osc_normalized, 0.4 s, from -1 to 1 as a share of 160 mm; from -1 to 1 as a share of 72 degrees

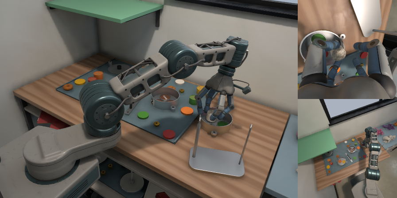R 569 -291 91, -37 7 -93, -52 81 27, 59, tips 0 -42 157, 37 0 156, 0 36 156, -41 0 157. Base. Camera -223 -524 667, 70 46 -55, 56 -83 2

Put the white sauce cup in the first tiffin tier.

[0.005, 0.001, -0.043, -0.003, 0.000, 0.001, 0.29, 0.000, 0.000, 0.000, 0.000, 0.000, 0.000, 0.000, 0.000, 0.000, 0.000, 0.000, 0.000, 0.000, 0.000, 0.000]
